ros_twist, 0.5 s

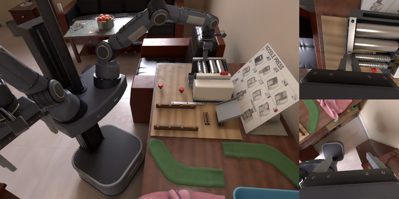R 363 -405 394, 0 0 -100, 0 -100 0, 110. L 500 562 149, 0 0 -100, 43 -90 0, 15. Base. Camera 766 -461 786, -41 59 -69, 85 52 -6

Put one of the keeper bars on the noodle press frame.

right_twist: {linear: {x: 0.000, y: 0.000, z: 0.000}, angular: {x: 0.00, y: 0.00, z: 0.00}}
right_gripper: {position: 0.110}
left_twist: {linear: {x: 0.000, y: -0.001, z: 0.001}, angular: {x: 0.00, y: 0.01, z: 0.00}}
left_gripper: {position: 0.026}
cmd_vel: {linear: {x: 0.000, y: 0.000}, angular: {z: 0.000}}
